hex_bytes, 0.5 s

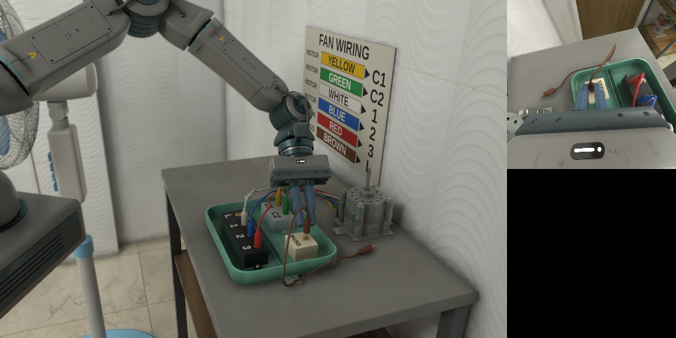R 98 421 725, 10 71 -70, -99 -1 -15, 11. Base. Camera 491, 0 40 92, 100 0 0

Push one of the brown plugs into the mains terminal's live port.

78F805879800800800FF3800800800
